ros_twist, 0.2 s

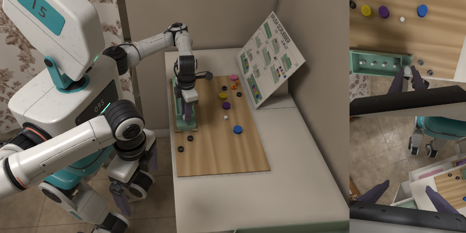R 400 -184 285, 0 0 -100, 0 100 0, 128. L 338 263 91, 0 0 -100, 68 -73 0, 26. Base. Camera 641 -458 926, -30 61 -73, 91 42 -2

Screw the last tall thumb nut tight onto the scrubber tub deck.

right_twist: {linear: {x: 0.000, y: 0.000, z: 0.000}, angular: {x: 0.00, y: 0.00, z: 0.00}}
right_gripper: {position: 0.128}
left_twist: {linear: {x: 0.000, y: 0.000, z: 0.000}, angular: {x: 0.00, y: 0.00, z: -1.97}}
left_gripper: {position: 0.000}
cmd_vel: {linear: {x: 0.000, y: 0.000}, angular: {z: 0.00}}
